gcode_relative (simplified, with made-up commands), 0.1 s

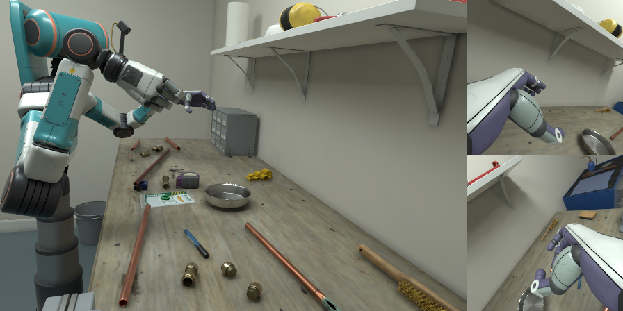R 378 -460 340, 80 43 -42, 40 -90 -18, 22, tips 16 19 106, 17 74 105, 6 36 87, -9 32 78, -19 32 71. L 536 76 270, 17 -88 -44, -95 -2 -33, 85, tips 15 2 122, 21 -97 121, 4 -98 123, -12 -98 120, -28 -97 101. Camera 276 -1224 389, 29 93 -23, 96 -28 7

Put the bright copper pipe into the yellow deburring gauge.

T1 G91 G1 X-2.9 Y-3.1 Z-9.3 A-2.4 B1.1 C2.1 S10.3
T1 M100 (thumb) 0.3 5.8 -1.4
T1 M100 (index) 1.4 -5.8 -2.9
T1 M100 (middle) -0.5 -1.4 -2.0
T1 M100 (ring) 0.1 -0.8 -1.2
T1 M100 (little) 0.7 -0.1 -2.3
T2 G91 G1 X6.4 Y-3.7 Z-5.3 A3.1 B-1.9 C-1.6 S84.3
